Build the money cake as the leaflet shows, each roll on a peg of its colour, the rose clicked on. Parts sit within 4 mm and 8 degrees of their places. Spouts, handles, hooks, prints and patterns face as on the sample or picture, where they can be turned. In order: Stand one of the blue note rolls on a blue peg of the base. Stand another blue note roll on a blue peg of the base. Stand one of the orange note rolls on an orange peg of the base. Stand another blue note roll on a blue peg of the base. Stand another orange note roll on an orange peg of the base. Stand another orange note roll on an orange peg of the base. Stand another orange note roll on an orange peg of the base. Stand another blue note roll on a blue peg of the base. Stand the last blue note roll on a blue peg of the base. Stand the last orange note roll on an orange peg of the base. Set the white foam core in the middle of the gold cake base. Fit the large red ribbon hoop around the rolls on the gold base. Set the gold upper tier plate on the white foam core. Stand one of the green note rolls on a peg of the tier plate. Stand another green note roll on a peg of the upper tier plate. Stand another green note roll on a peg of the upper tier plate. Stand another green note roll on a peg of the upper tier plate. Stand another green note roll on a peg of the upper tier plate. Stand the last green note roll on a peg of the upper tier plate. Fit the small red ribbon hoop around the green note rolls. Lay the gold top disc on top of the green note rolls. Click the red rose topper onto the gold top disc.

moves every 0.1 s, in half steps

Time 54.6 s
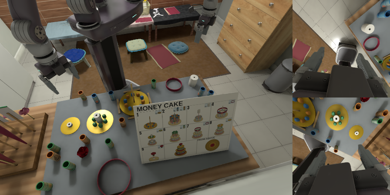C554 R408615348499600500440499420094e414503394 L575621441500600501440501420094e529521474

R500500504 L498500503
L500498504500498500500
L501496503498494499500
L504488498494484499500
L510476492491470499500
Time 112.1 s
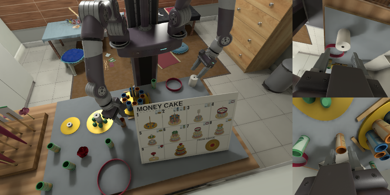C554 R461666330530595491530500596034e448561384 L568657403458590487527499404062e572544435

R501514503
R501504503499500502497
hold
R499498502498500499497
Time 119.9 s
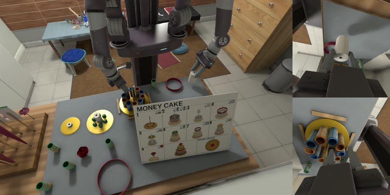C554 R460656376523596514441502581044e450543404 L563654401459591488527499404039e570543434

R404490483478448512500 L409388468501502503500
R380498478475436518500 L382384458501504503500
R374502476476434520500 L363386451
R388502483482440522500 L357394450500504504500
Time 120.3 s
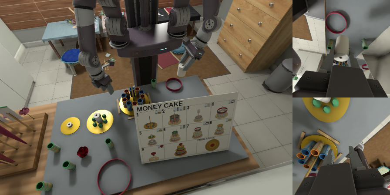C554 R439655371510599505415506552044e443542407 L542634392460591489526499403039e552531444

R419500487487454518500 L356412449
R453498492492472514500 L357438450
R480498497 L357464450500502504500
L357484450
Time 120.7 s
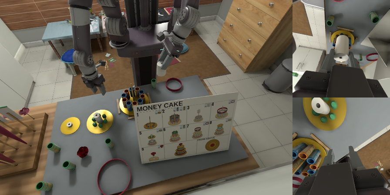C554 R428655369500600500405500531044e440542408 L513620381460591490524500403039e542529443

R500500500 L357496450498502503500
R500500500500498500500 L357498450498504503500
L372498456
R501498503 L394500465
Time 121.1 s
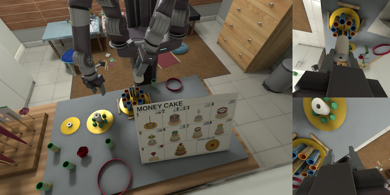C554 R427656369500600500405500530044e440542408 L484620370459591491522500402039e530534432

L428498476
L458498488
L482498496
hold
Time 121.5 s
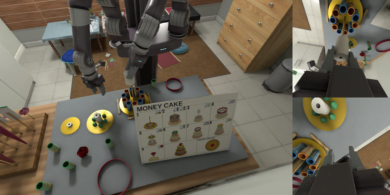C554 R427656369500600500405500530044e440542408 L474620366458590490522500402039e525538428

hold
L502498501
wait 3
L503498502
L505498503
hold
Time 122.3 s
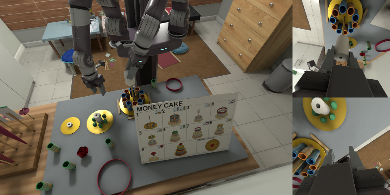C554 R427656369500600500405500530044e440542408 L474620366458590490522500402039e525538428

hold
hold
L501500503
L502504504500502500500
L502506504
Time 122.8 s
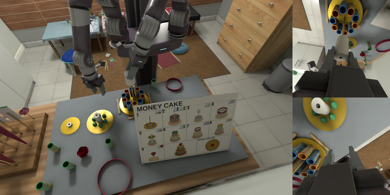C554 R427656369500600500405500530044e440542408 L474620366458590491521500402039e525538427

L502508504
L502508504
L503508502
L502508501
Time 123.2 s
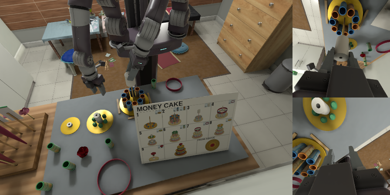C554 R427656369500600500405500530044e440542408 L474622366458590491521500402039e525538427

L501510503
L501508503
L502502504500500500490
hold
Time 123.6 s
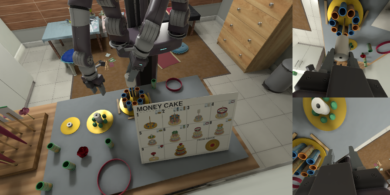C554 R427656369500600500405500530044e440542408 L474624366458590491521500402037e524539426

hold
hold
L502498501500500500503
hold
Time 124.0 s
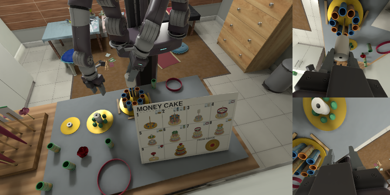C554 R427656369500600500405500530044e440542408 L474624366458590491521500402039e524539426

hold
R505498496498498499500 L502504504
R508498486497496498469 L502512504499498502500
R520498460492490498500 L502534504
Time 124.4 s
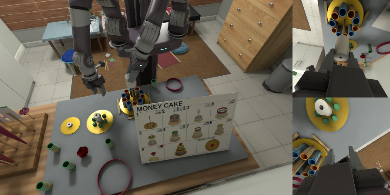C554 R428656367501600499404501528026e440543407 L474626366458590490522500402040e524539426

R535498432485482493500 L502558504
R550498399479474492500 L502580501
R559496377473468490500 L502596501
R565496364469464490500 L503604502
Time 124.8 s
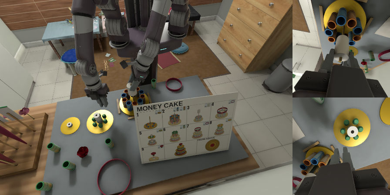C554 R439656344509598485401510508013e443547400 L474644366457590491522500402039e521546420

R567494361466464491500 L503602502498500499500
R569494362465464492500 L502588504
R569494362464464494500 L502570504
R567494361463466496500 L502544504
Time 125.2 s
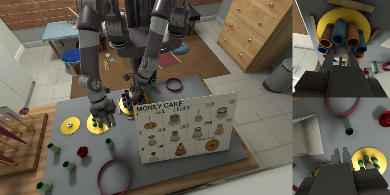C554 R453655315520592466403513479013e447557389 L474662366458590490522500402039e518557413

R567494361462468497500 L503522502500500500512
R568508363461468499500
R566528369462470500500 L501500503
R554548390467476501500
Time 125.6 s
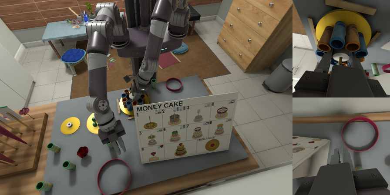C554 R467660287529582450410505456013e451576378 L474664366458590490522500402051e518559412

R544556414471482501500
R528544447480488502500 L501490503
R515526476488494500500 L502480504
R505508491 L507454504
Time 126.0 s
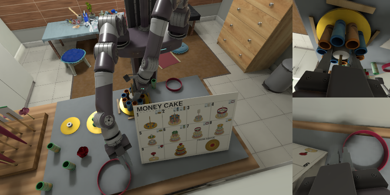C554 R472668277533576444414500449013e453594372 L474661367458590491522500402051e518558413

L515430502498504499500
L539418501496510495500
L569420503494516491500
L603440505491526488500
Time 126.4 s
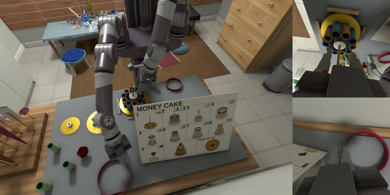C554 R472669276533576444414500449013e453595372 L482647367460591490516496401051e524547419

L628464506491532485500
L646484508492536483500
L655496508491540480500
L657502508491542480500
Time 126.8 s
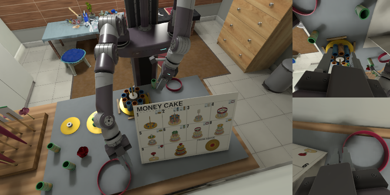C554 R472669276533576444414500449013e453595372 L511642368468595493489489401051e537541423

L658502506491540480500
L657502508493540481500
L657500508494542480500
L659500509495542481500
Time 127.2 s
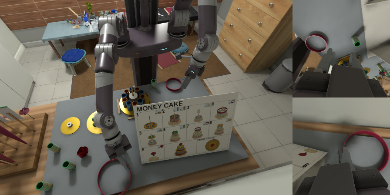C554 R472669276533576444414500449013e453595372 L544643370478598495459486410051e550540424

L657502508495542481500
L658502506495542481500
L657500508498542480500
L653500507500540481500
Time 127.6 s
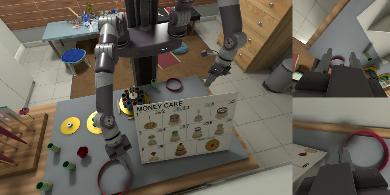C554 R472669276533576444414499449013e453595372 L576643372489599497433491426051e562542423

L642500505501538484500
L616500506499532486500
L588500505500524488500
L553500505501514491500
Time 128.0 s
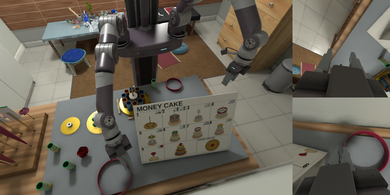C554 R472668276533576444414499449013e453595372 L603643373498600500417498445051e572547422

L527498502
L511498502499502497500
hold
hold
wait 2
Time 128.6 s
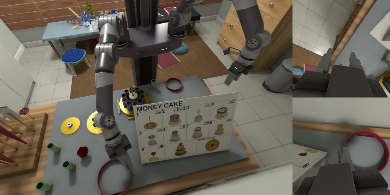C554 R472668276533576444414499449013e453595372 L605643373499600500416499446051e574547422

hold
L497498501
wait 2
L499498502
hold
R501500503
R499510502 L501492510
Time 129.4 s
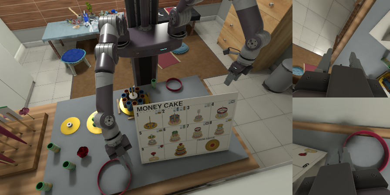C554 R472669276533576444414499449013e453595372 L604643373499600500416499446051e574547422

R497524501 L505484522500496500500
R497534501 L515466549501490498500
R497536501 L521450576501484498500
R498524503499500502500 L523440589500480500500
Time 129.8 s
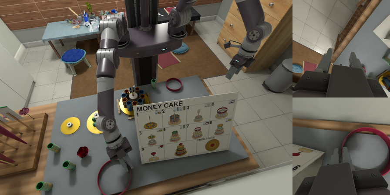C554 R472674276533576444414500449013e453601371 L606638380500600500418500442051e573541430

R500514504499500502497 L522442586500482500500
L518458563502486501500
R499502502500502500497 L510478537
L505492515503496499500
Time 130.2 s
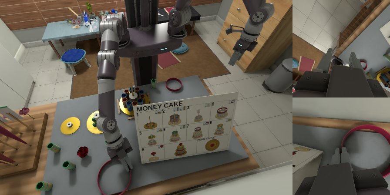C554 R472677276532576444414499449007e453603371 L610628396500600499426499433051e571535440

R499498502500500500497
R499496502 L498498503
hold
hold
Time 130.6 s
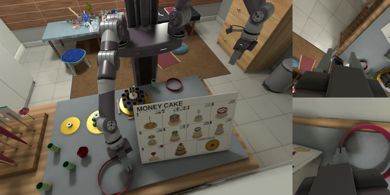C554 R472678276532576444414499449003e453603371 L610628396500600500426500432051e570535440

hold
hold
hold
L499498502
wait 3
R501492503
R501484503
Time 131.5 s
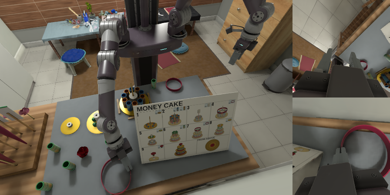C554 R472677276532576444414499449002e453603371 L610628396500600500426501432051e570535440

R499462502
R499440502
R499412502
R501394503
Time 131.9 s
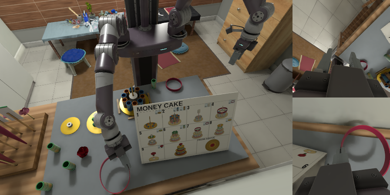C554 R472668276532576443414499449002e453593372 L610628396500600500426501432051e570535440

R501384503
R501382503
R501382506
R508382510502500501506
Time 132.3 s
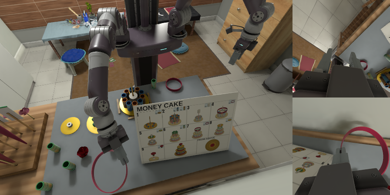C554 R472642276532576443414499449004e453577375 L610628396500600500426501432051e570535440

R526380523502502501506
R545382542503506499500
R567382563503510499500
R587388580502512501506
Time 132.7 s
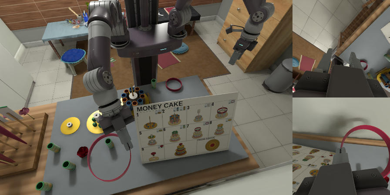C554 R480617284530576442412499453002e458558385 L610628396500600500426501432051e570535440

R601408591503514502500
R608432595504516500500
R610460596504516500500
R609482598502516501500
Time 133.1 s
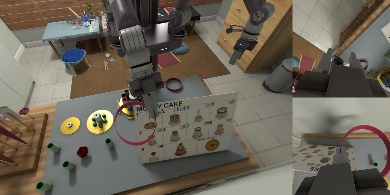C554 R502602303522577440407499464002e468542402 L610628396500600500426501432051e570535440

R609494598502516501500
R610498600503516499500
R610498600503516499500
R609500598500516500500
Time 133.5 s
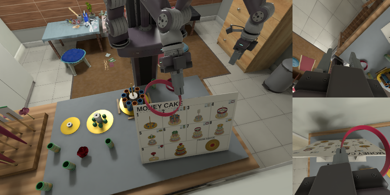C554 R525601324515577438403499475002e477539414 L610628396500600500426501432051e570535440

R611500599498514499500
R611502599498512496500
R611510599500510493500
R610526596499508490500
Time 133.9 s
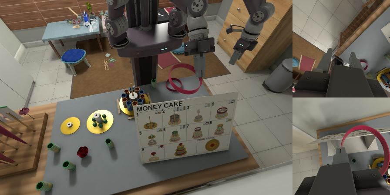C554 R548602344511576436401501484002e489541421 L611628396500600500426500432051e570535440

R605552593498508492500
R597578586498508492500
R579598570500506493500
R556612553502506497500
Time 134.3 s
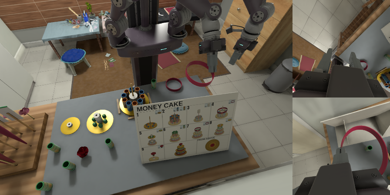C554 R568617362511575434401506490002e503551426 L611628396500600500426500432051e570535440

R531618533502506501500
R513618517501506506500
R500616507500506507500
R495618504500506507500
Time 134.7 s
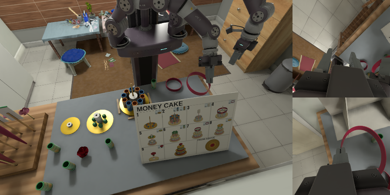C554 R573641366505576435400503496002e513566426 L610628396500600500426500432051e570535440

R494616501499506506500
R496612502500504504500
R496596502
R496576502500500500500
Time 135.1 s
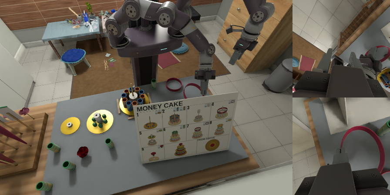C554 R573664366500576435400499499002e519582424 L611628396500600500426500432051e570535440

R497548501
R497524501
hold
R496500502
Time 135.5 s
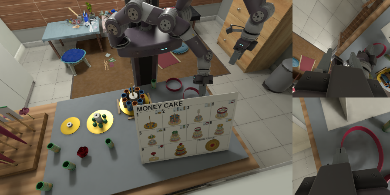C554 R573671366500576434400499499002e520587424 L610628396500600500426500432051e570535440

hold
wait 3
R497498501
R496498500
hold
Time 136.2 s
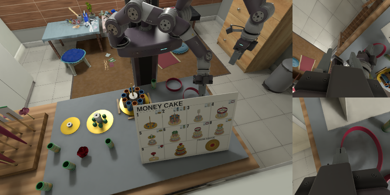C554 R572671366500576435400499499002e520587424 L611628396500600500426500432051e570535440

hold
hold
R499508502
R500520500 L497500501500500500496
R500528500 L497506501
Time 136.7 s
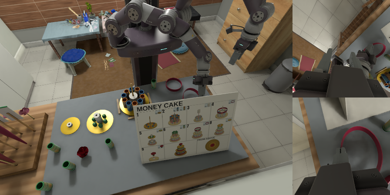C554 R573673366500576435400499499002e521589424 L610628396500600500426500432048e570535440

R498526499 L499512502500500500496
R499516502 L498520503
R499508502498500499511 L496526502500500500496
L496532502
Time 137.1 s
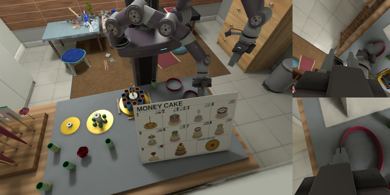C554 R573677366500575434400499499002e521592423 L610633396500600501426500432040e572537438

L497534501498500499496
L498536499498502499500
R497496501 L497536493500502500496
R497490501 L495536481499506502500
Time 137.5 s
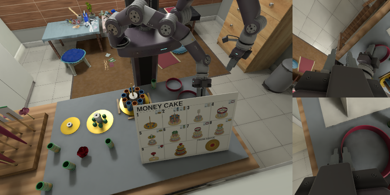C554 R573678366500575434400499499013e521592423 L610641396500600500426500433032e574540435

R497480501 L492536467498510503496
R494456501503500499500 L489536453498516503500
R487434502506500499500 L485536444499520506496
R474424500513498498500 L478536440499522506500
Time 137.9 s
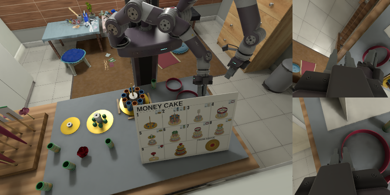C554 R572670366501576435400500499013e519585423 L609649386496600500419497441024e577547427

R459428498520496498500 L475536442497522505496
R443452498528494496500 L469534451494522506500
R433476499534492495500 L462534458496522507496
R427492497536492494500 L455536466496524507500
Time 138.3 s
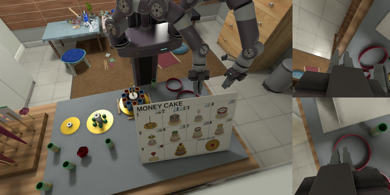C554 R561660365505587451400503494013e509567419 L603657375491600499411492455016e578555418

R425500496538492495500 L450536474496524507497
R426502499539492494500 L444536484494522506500
R427500500537492493500 L440534491494522506500
R426506499536492492500 L433532499496522507500
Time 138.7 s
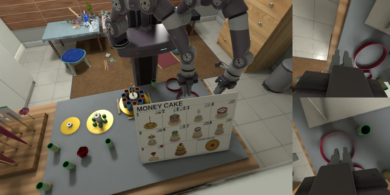C554 R546660364511596476401509489013e499558411 L592665370487599498405487472013e575559413

R428516498536490492500 L432528503496520507500
R440536498531492491500 L443522505494516506500
R452552498526494492500 L456514506495514504500
R469544500515496495500 L472506504
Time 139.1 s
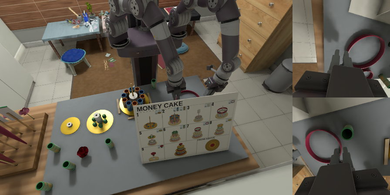C554 R534666364517599497402516487013e492561401 L581670370483598497403483483013e571561412

R483528501507498497500 L485502502499504502500
hold
R496502502
hold
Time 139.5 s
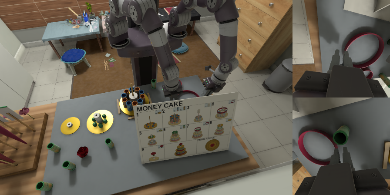C554 R531671364518598502403519487013e492564399 L578671370482598497403482486013e570561411

hold
R496510502500498500500 L501510506
R495524504 L504522509
R497534505 L502532508
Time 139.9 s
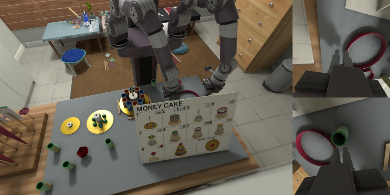C554 R531674364518598503403518486013e492565398 L579674371482598497403481486013e571562411

R498534503501500503500 L501532506
R499526502 L500524504
R499514502 L499512502
R504506505 L492504502
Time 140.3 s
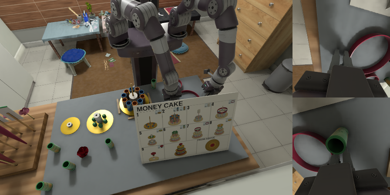C554 R531680364517599503403517486013e494569397 L579679372482598497403481486013e572566409

R510500504 L486500501
R511500505 L487498499
R510500504 L491498499
R506494501 L494492499
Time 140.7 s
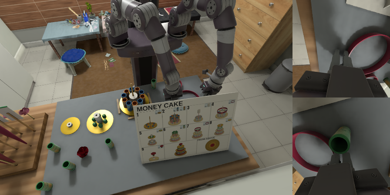C554 R532680364517599503402517486011e495570397 L577679372482598497403482486012e571566409

R503484502 L494484501
R497458501499500497500 L490460501
R487432502 L480434502
R464406501 L458406503
